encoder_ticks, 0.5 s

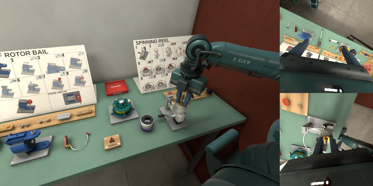R joints 112 85 -101 126 -82 98 116, 329 -354 126, 0 0 -100, -96 -28 0, 21. L joints -9 132 29 91 133 -102 20, 379 366 354, 0 0 -100, 0 100 0, 110. Torso joints 302. Base. Head -29 38. Camera 105 -42 442, 69 -38 -62, -48 -88 0
3327,3016,896,3487,1115,3161,3363,21,1945,3551,2380,3083,3560,887,2279,110,302,0,0,2048,1719,2483

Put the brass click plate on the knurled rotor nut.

3339,3010,913,3481,1134,3184,3365,36,1945,3551,2380,3083,3560,887,2279,110,302,0,0,2048,1720,2483
